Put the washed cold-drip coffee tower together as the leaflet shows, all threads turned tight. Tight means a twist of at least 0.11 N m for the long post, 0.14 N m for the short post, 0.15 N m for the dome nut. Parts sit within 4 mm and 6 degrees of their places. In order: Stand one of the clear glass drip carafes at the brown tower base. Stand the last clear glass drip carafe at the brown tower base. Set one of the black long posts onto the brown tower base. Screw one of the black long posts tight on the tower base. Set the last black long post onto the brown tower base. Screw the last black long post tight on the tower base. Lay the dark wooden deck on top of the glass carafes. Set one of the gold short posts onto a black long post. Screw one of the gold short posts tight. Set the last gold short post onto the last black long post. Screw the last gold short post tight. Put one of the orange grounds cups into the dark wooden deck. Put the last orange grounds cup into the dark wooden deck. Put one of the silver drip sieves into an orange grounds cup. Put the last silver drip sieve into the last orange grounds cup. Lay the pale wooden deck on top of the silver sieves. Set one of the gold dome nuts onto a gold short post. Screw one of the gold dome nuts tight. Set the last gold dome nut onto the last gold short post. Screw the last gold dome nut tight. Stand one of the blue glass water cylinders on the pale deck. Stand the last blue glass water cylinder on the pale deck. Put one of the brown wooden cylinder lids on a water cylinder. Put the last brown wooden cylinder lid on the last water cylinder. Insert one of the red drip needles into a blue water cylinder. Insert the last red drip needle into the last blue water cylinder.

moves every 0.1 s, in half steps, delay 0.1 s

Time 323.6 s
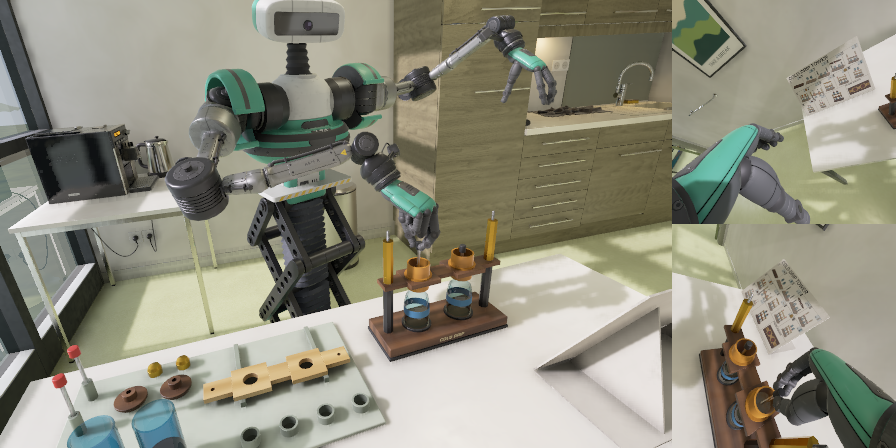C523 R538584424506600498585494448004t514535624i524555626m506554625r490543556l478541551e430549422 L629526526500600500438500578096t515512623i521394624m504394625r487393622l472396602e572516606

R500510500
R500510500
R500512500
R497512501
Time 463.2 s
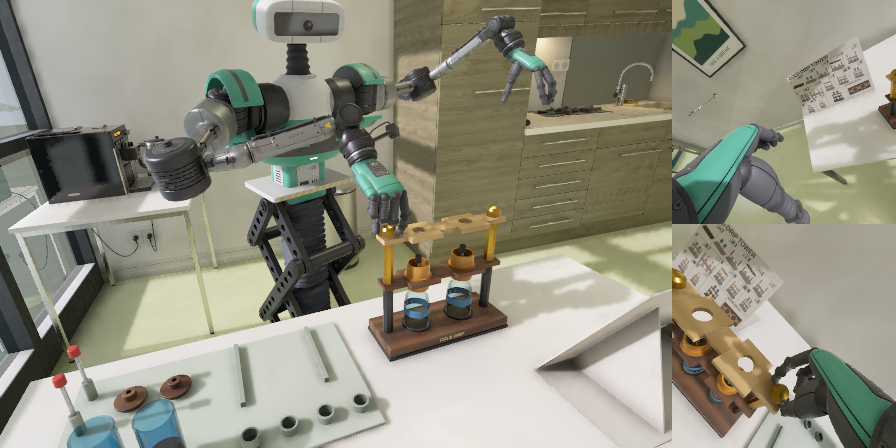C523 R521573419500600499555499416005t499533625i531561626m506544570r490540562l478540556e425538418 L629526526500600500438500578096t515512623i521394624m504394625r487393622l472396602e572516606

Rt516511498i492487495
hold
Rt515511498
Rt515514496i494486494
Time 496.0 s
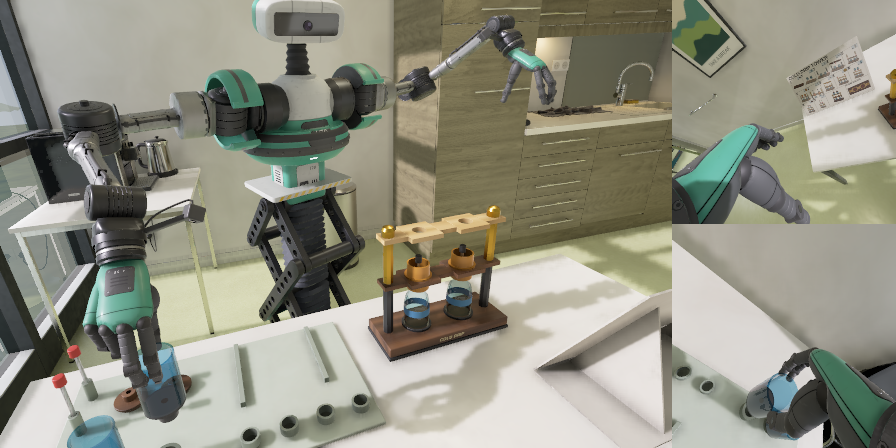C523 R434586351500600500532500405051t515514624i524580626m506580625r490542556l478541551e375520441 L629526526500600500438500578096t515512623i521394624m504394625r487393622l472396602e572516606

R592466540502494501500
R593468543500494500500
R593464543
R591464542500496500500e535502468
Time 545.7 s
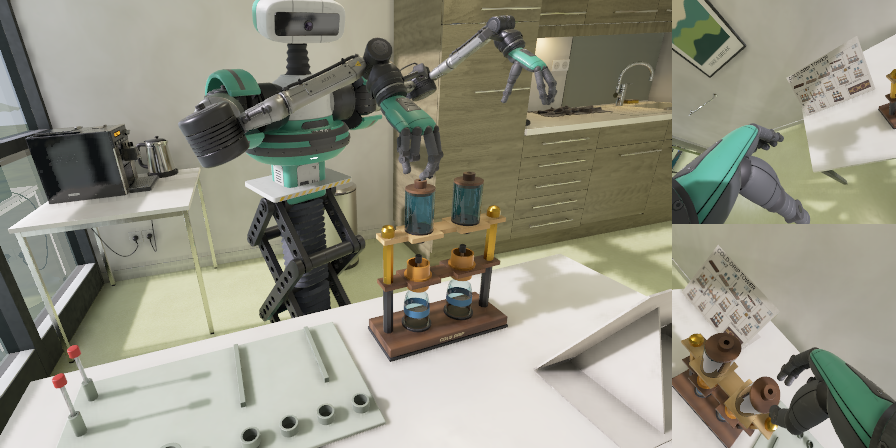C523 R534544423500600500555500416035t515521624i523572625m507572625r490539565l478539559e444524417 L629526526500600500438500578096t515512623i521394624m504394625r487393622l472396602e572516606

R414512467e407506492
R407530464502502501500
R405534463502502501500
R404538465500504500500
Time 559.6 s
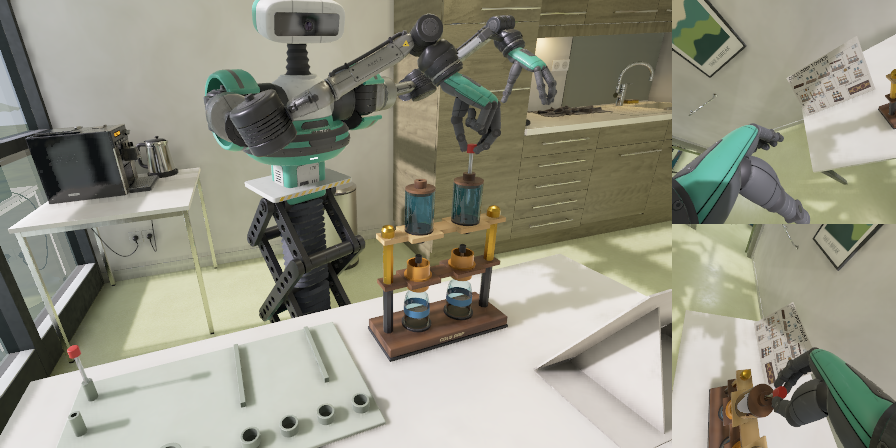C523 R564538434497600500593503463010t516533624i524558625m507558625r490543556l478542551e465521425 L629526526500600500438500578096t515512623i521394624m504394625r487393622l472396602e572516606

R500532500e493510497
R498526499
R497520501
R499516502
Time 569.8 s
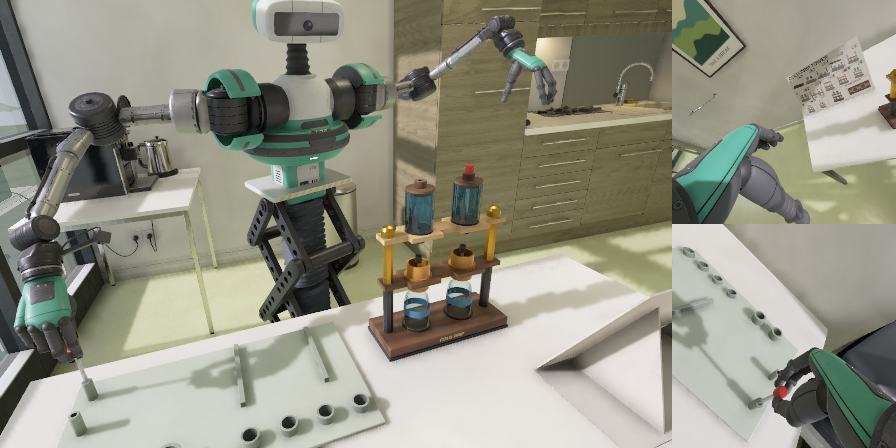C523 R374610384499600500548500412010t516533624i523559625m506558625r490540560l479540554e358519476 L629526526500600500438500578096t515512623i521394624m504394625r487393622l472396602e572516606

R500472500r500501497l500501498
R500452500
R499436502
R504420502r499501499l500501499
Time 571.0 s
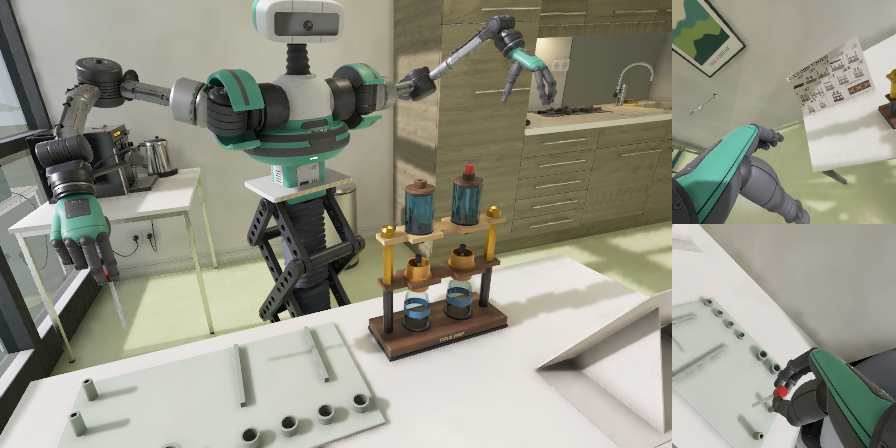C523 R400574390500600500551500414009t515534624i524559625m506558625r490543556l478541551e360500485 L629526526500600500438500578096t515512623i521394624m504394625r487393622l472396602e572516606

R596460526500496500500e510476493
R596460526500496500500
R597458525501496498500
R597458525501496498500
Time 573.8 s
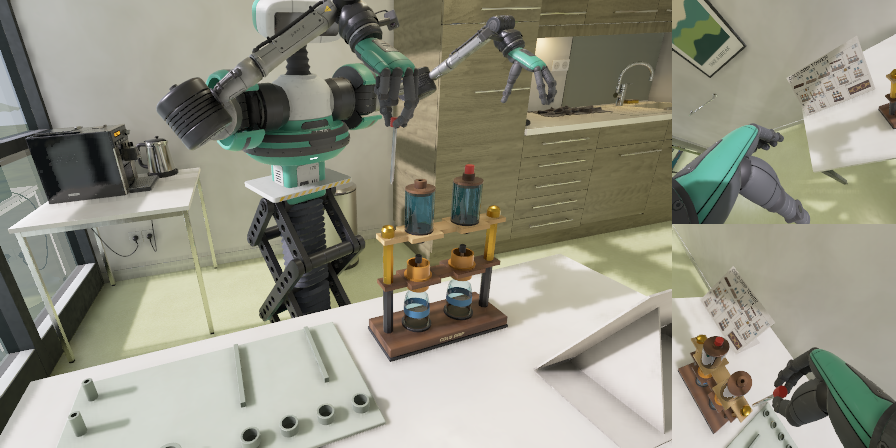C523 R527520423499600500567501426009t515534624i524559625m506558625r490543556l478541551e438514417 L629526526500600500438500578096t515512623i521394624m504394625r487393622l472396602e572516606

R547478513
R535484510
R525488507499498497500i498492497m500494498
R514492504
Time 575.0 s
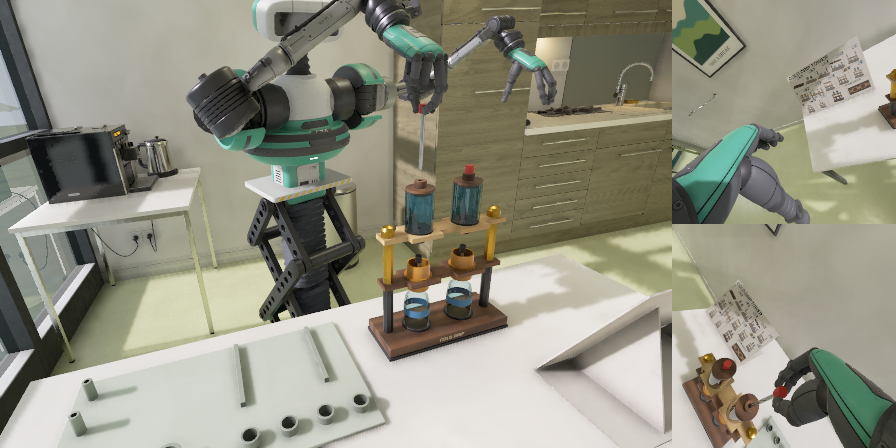C523 R538517425501600498568498427010t515534624i523559625m506558626r490543556l478541551e450511419 L629526526500600500438500578096t515512623i521394624m504394625r487393622l472396602e572516606

R496510500495500496500
R497510501497500497500
R500510500
R500510500
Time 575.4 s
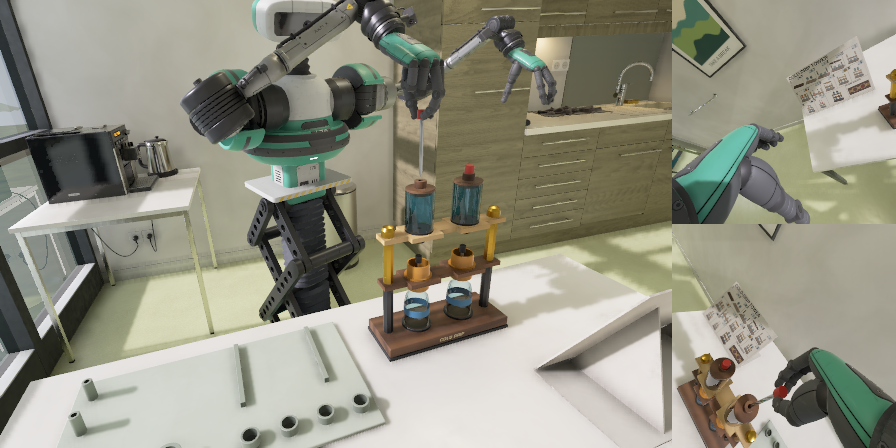C523 R537519425504600496568494427010t515534624i523559625m506558626r490543556l478541551e447513418 L629526526500600500438500578096t515512623i521394624m504394625r487393622l472396602e572516606

R500510500
R500510500
R500510500
R499508502
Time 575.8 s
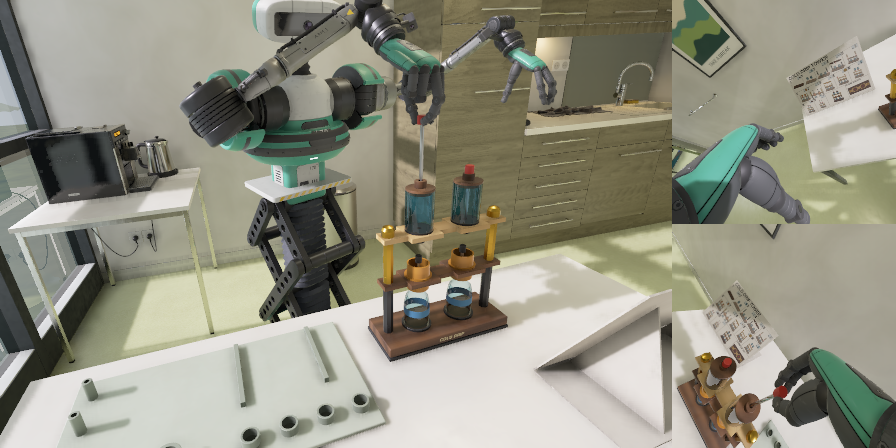C523 R537521425504600496568494427010t515534624i523559625m506558626r490543556l478541551e447514418 L629526526500600500438500578096t515512623i521394624m504394625r487393622l472396602e572516606

hold
R500500500
hold
hold
R500512500
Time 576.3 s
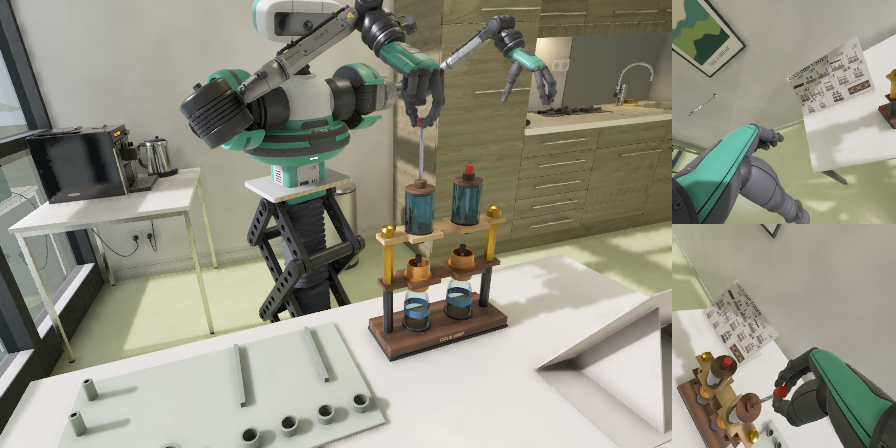C523 R537522425504600496568494427010t515534624i523559625m506558626r490543556l478541551e447515418 L629526526500600500438500578096t515512623i521394624m504394625r487393622l472396602e572516606

R500530500
R498548499e486520496
R497556501e480520495
R498558499e482522496
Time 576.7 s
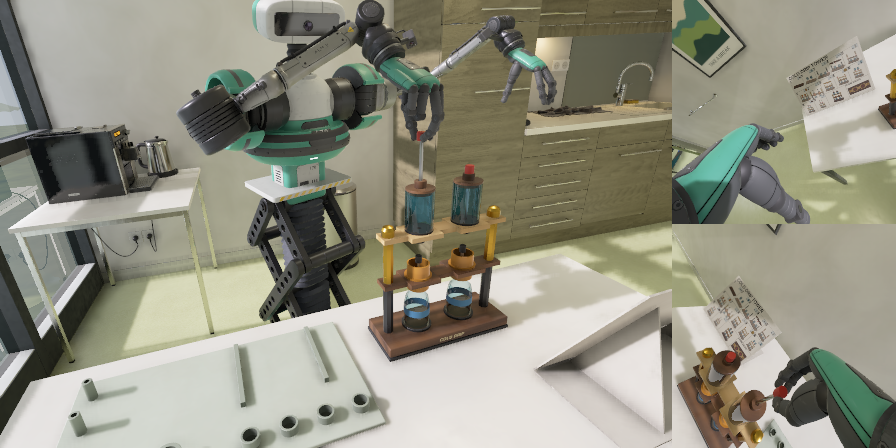C523 R537530425504600496568494427010t515534624i523559625m506558626r490543556l478541551e445518418 L629526526500600500438500578096t515512623i521394624m504394625r487393622l472396602e572516606

R499554502e490526498
R500550500
R500542500
R500534500
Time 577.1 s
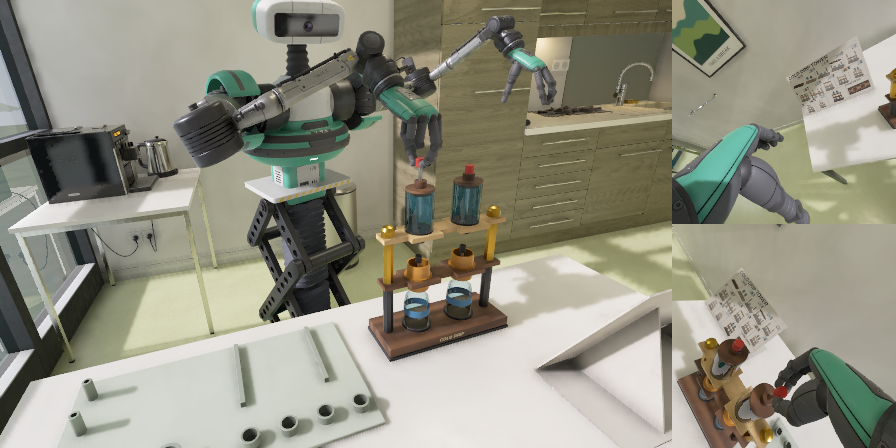C523 R537542425504600496568494427010t515534624i523559625m506558626r490543556l478541551e442523417 L629526526500600500438500578096t515512623i521394624m504394625r487393622l472396602e572516606

R499528502
R498520499
R498514499
R500508500
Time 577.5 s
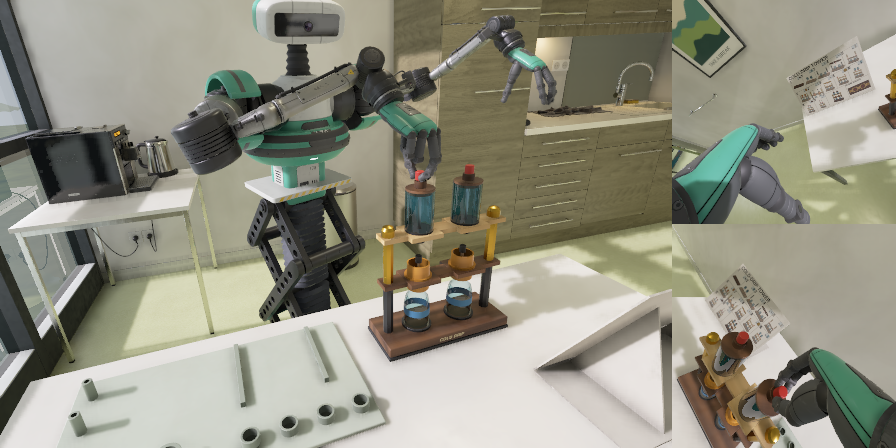C523 R537547425504600496568494427010t515533624i523559625m506558625r490543556l478541551e441526417 L629526526500600500438500578096t515512623i521394624m504394625r487393622l472396602e572516606

hold
hold
R500500500500500500500
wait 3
R500500500
hold
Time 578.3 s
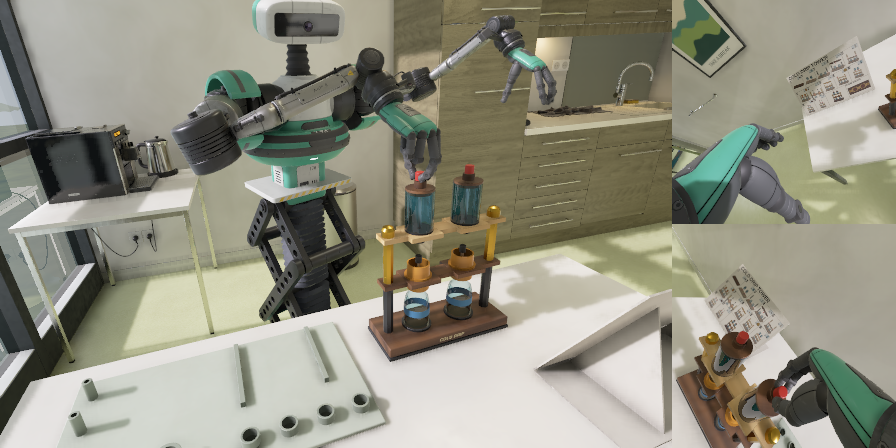C523 R537547425504600496568494427010t515533624i523558625m506557625r490543556l478541551e441527417 L629526526500600500438500578096t515512623i521394624m504394625r487393622l472396602e572516606

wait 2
Rt502511497i499494498m500495498
R500502500t501504499i500498499m500498499
R500504500t500499500i500501500m500501500
R499504502i500501500
Rt499499500i500502500m500503501
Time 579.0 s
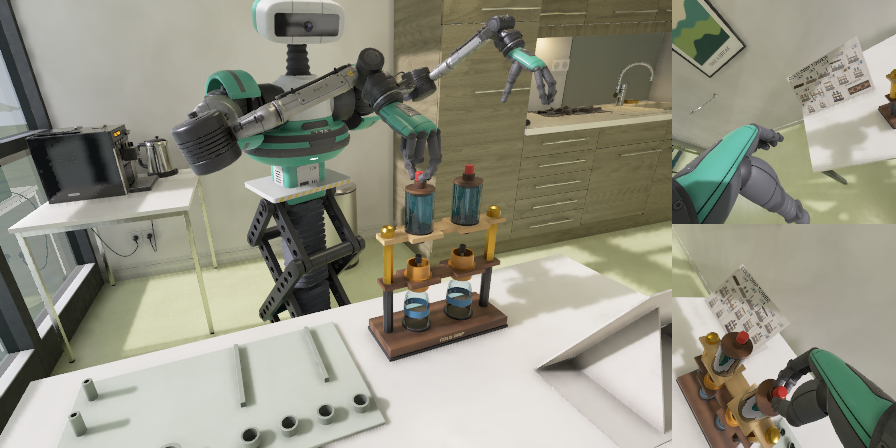C523 R537547425504600496568494427011t516532624i524559625m506557625r490543556l478541551e441527417 L629526526500600500438500578096t515512623i521394624m504394625r487393622l472396602e572516606

R500504500t499498500i500502500m500503501
Rt499495500i500505500m500508501r500500501l500500501
Rt500490500i500510500m500516501r500500503l500500503
Rt500487500i500514500m500523500r500499504l500499503
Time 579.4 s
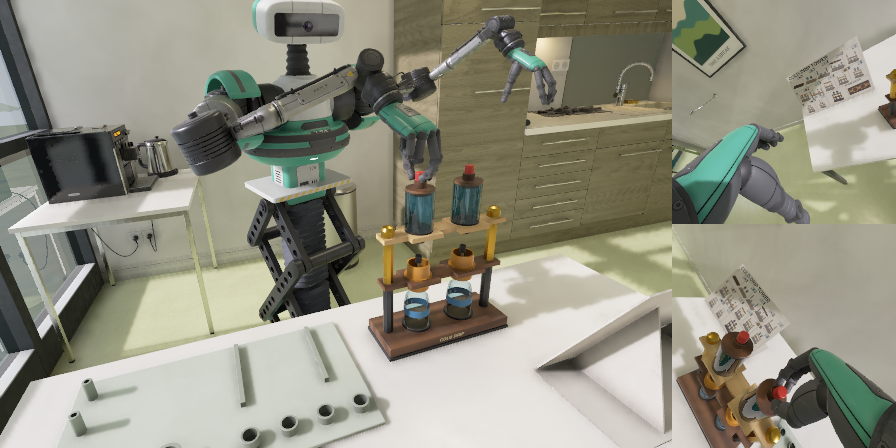C523 R537548425504600495568494427016t515529625i523562625m506559624r490543556l478542551e441527417 L629526526500600500438500578096t515512623i521394624m504394625r487393622l472396602e572516606

Rt500491500m500523500r500498507l501498505
Rm500518500l500499503
Rm500502501r500501503l500500503
Rm500494501r500500502l500500502
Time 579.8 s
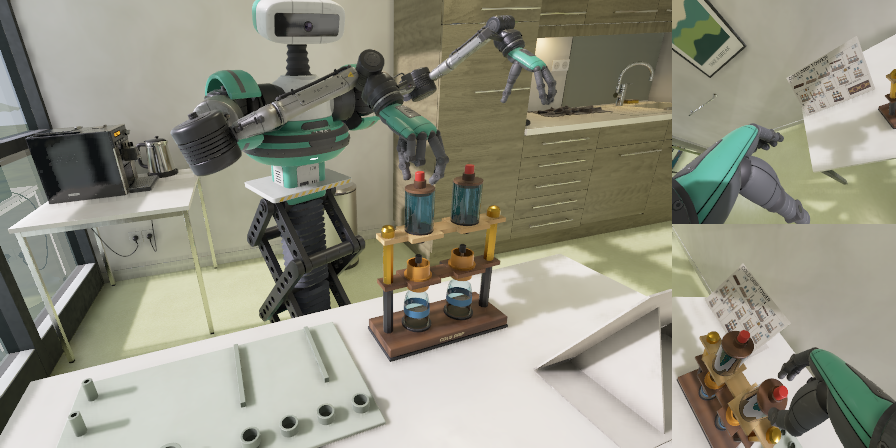C523 R537548425504600496568494427047t515518625i524576625m506584624r490541563l478540556e441527417 L629526526500600500438500578096t515512623i521394624m504394625r487393622l472396602e572516606

Rm500492501
R500496500m500495500
R500482500r500499501l501500501
R500464500m500499500
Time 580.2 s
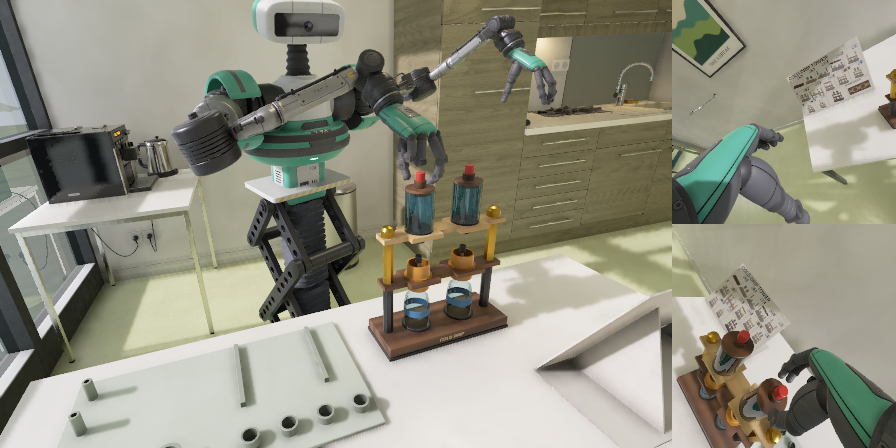C523 R537548425504600496568494427045t515517625i524576625m506578625r490541565l478540558e441527417 L629526526500600500438500578096t515512623i521394624m504394625r487393622l472396602e572516606

R495446502
R489436506l500499501
R464442516
R434458529
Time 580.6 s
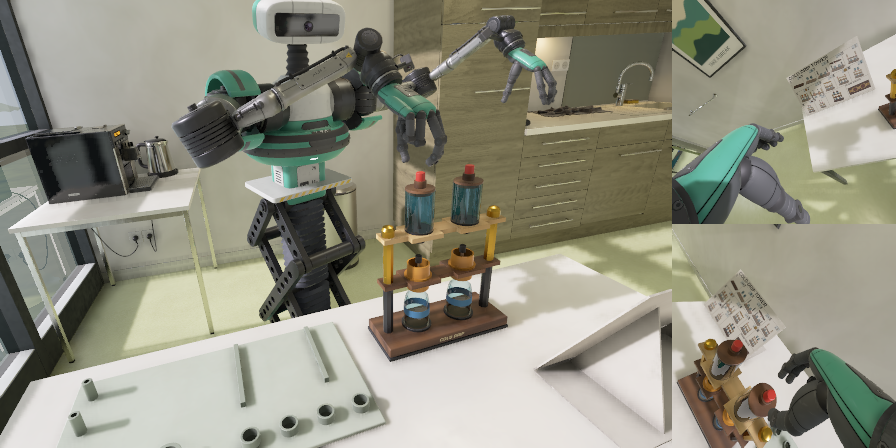C523 R536537425504600496568494427044t515517625i524576625m506577625r490540566l479540559e442522417 L629526526500600500438500578096t515512623i521394624m504394625r487393622l472396602e572516606

R414476538
R408490541e440494497
R414498540501500503500e432476500
R422500535e433476502
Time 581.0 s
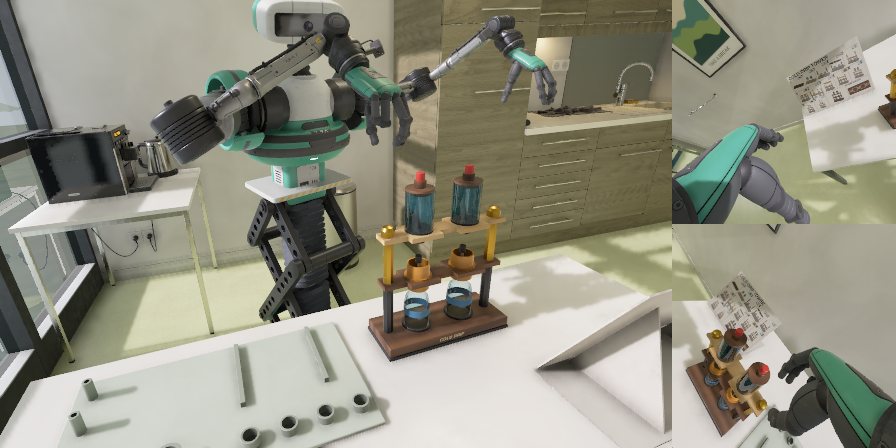C523 R520531433505600495568493427044t515517625i524576625m506577625r490540566l479539560e432521416 L629526526500600500438500578096t515512623i521394624m504394625r487393622l472396602e572516606

R436500528e447488504
R449500525e461496504
R461500517e472498505
R471500511e480500504
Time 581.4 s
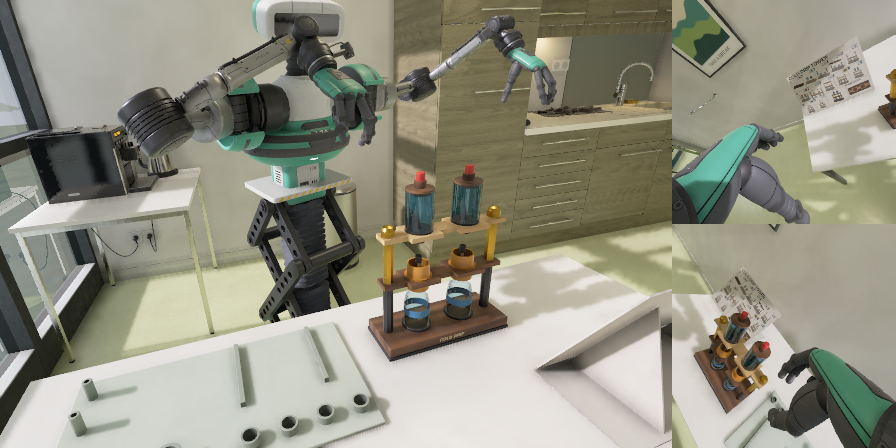C523 R505531440504600495568494427044t515517625i524576625m506577625r490540566l479539560e420517417 L629526526500600500438500578096t515512623i521394624m504394625r487393622l472396602e572516606

R483500508e490500502
Re497498501
hold
hold
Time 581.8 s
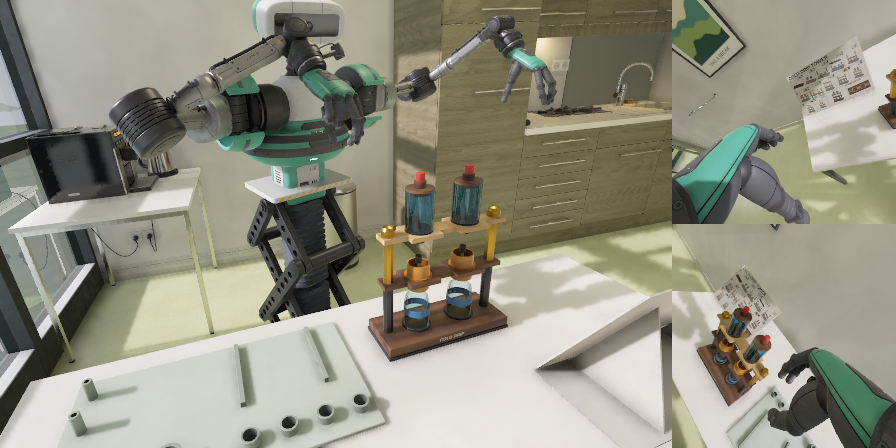C523 R501531442504600496568494427044t515517625i524576625m506577625r490540566l479539560e417517417 L629526526500600500438500578096t515512623i521394624m504394625r487393622l472396602e572516606

hold
hold
hold
hold
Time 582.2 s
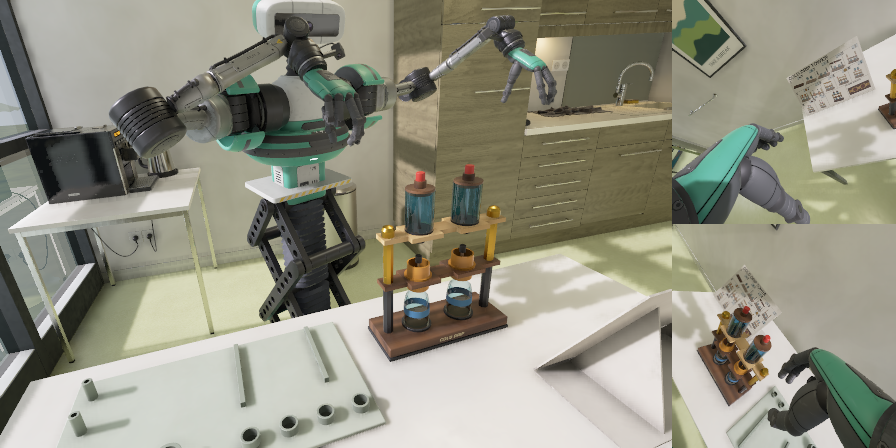C523 R501531442504600496568494427044t515517625i524576625m506577625r490540566l479539560e417517417 L629526526500600500438500578096t515512623i521394624m504394625r487393622l472396602e572516606

hold
hold
hold
hold
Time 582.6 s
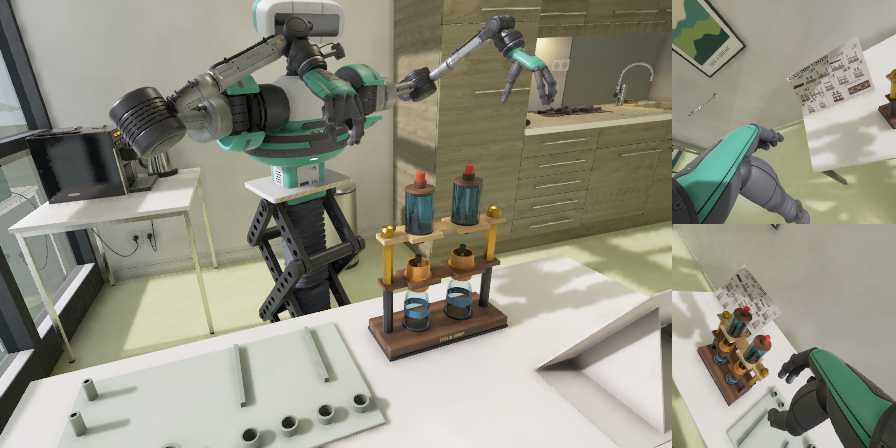C523 R501531442504600496568494427044t515517625i524576625m506577625r490540566l479539560e417517417 L629526526500600500438500578096t515512623i521394624m504394625r487393622l472396602e572516606

done
